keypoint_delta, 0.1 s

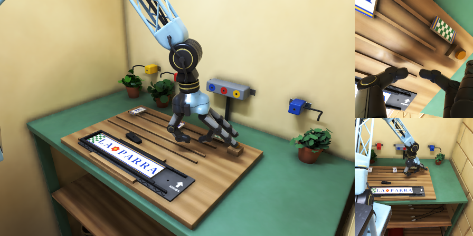R 58 442 715, 12 99 -2, 97 -12 -22, 24, tips 0 -25 158, 30 125 157, 0 23 160, -30 125 157. Camera 1330, 0 45 89, 100 -1 0

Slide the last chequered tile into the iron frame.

R520500520498501506494500472t500500500i500500500m500500500r500500500
